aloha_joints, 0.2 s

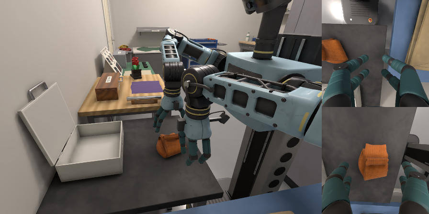R joints 116 20 -109 110 -69 74 76, 375 -15 902, -1 -1 -100, -99 -12 1, 112, tips 19 -66 131, 19 66 131, -19 66 131, -19 -66 131. L joints 118 61 -106 129 106 -89 -23, 365 199 934, 0 0 -100, -3 100 0, 28, tips 19 22 131, 19 -22 131, -19 -22 131, -19 22 131. Torso joints 599. Base. Camera 516 534 1267, -15 -88 -45, -99 17 0
[2.063, 1.069, -1.851, 2.247, 1.849, -1.546, -0.401, 0.25, 0.019, 0.022, 0.131, 0.019, -0.022, 0.131, -0.019, -0.022, 0.131, -0.019, 0.022, 0.131, 2.031, 0.347, -1.894, 1.922, -1.202, 1.297, 1.334, 1.00, 0.019, -0.066, 0.131, 0.019, 0.066, 0.131, -0.019, 0.066, 0.131, -0.019, -0.066, 0.131, 0.599, 0.000, 0.000, 0.000]

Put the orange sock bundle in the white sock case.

[2.064, 1.068, -1.852, 2.247, 1.848, -1.549, -0.400, 0.26, 0.019, 0.023, 0.131, 0.019, -0.022, 0.131, -0.019, -0.022, 0.131, -0.019, 0.022, 0.131, 2.026, 0.282, -1.886, 1.874, -1.190, 1.285, 1.431, 1.00, 0.019, -0.066, 0.132, 0.019, 0.066, 0.131, -0.019, 0.066, 0.131, -0.019, -0.066, 0.132, 0.599, 0.000, 0.000, 0.000]
